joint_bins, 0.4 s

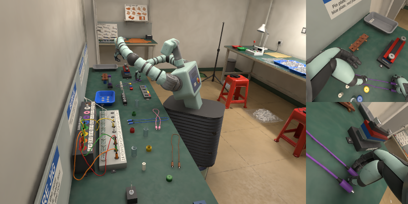R joints 98 66 -72 112 86 -105 127, 619 -194 12, 0 -1 -100, 92 -39 0, 21, tips 13 23 105, 20 56 105, 6 56 105. L joints 135 39 -86 52 141 -87 97, 694 -14 243, -26 -60 -76, -88 -18 44, 30, tips 13 -18 105, 20 -61 106, 5 -60 105. Torso joints 71. Base. Camera -287 1552 747, 34 -82 -45, -91 -41 5

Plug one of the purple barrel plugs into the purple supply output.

128 128 128 128 128 128 128 46 127 132 128 128 125 128 128 124 128 128 128 128 127 128 128 128 96 128 128 128 128 128 128 128 128 128 128 128 128 128
